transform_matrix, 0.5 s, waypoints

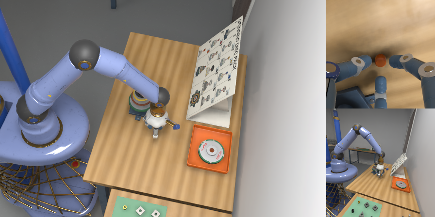R 496 124 35, 0 0 -100, -78 -63 0, 30, tips 0 -23 147, 19 11 147, -20 12 147. Base. Camera 559 -595 1402, -3 52 -86, 98 19 8
matrix: 0.632 -0.775 -0.003 0.496 -0.775 -0.632 -0.001 0.124 -0.001 0.003 -1.000 0.035; gripper: 0.030; thumb: 0.000 -0.023 0.147; index: 0.019 0.011 0.147; middle: -0.020 0.012 0.147
base: 0.000 0.000 0.000

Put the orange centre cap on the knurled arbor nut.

matrix: 0.632 -0.775 -0.001 0.497 -0.775 -0.632 0.000 0.124 -0.001 0.001 -1.000 0.016; middle: -0.019 0.011 0.147
